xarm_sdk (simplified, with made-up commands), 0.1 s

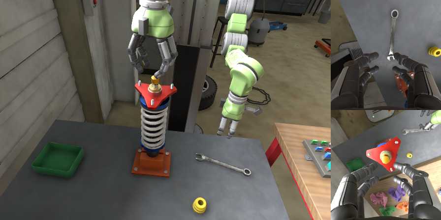R 607 -74 461, 0 0 -100, 28 96 0, 34, tips 18 -25 146, 18 25 146, -18 25 146, -18 -25 146. L 497 198 175, 0 0 -100, 98 -19 0, 33, tips 18 25 147, 18 -24 147, -18 -24 147, -18 24 147. Base. Camera 1073 21 726, -75 -8 -65, -16 98 6
right.set_servo_cartesian([607.2, -74.2, 460.9, -179.9, -0.1, 163.7])
right.set_gripper_position(227)
right.move_thumb(18.4, -25.0, 146.4)
right.move_index(18.4, 24.7, 146.3)
right.move_middle(-18.4, 24.7, 146.3)
right.move_ring(-18.4, -24.7, 146.3)
left.set_servo_cartesian([497.0, 198.0, 175.1, -179.8, -0.1, 78.8])
left.set_gripper_position(221)
left.move_thumb(18.4, 24.6, 146.9)
left.move_index(18.4, -24.1, 146.8)
left.move_middle(-18.4, -24.1, 146.8)
left.move_ring(-18.4, 24.1, 146.5)
base.move(0.0, 0.0, 0.0)

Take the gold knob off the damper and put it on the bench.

right.set_servo_cartesian([607.2, -74.2, 456.1, -179.9, -0.1, 163.7])
right.set_gripper_position(229)
right.move_thumb(18.4, -25.1, 146.4)
right.move_index(18.4, 25.0, 146.4)
right.move_middle(-18.4, 25.0, 146.4)
right.move_ring(-18.4, -25.0, 146.4)
left.set_servo_cartesian([497.4, 198.0, 174.9, -179.9, -0.1, 78.8])
left.set_gripper_position(222)
left.move_thumb(18.4, 24.7, 146.9)
left.move_index(18.4, -24.5, 146.9)
left.move_middle(-18.4, -24.5, 146.9)
left.move_ring(-18.4, 24.3, 146.9)
base.move(0.1, 0.0, 0.0)
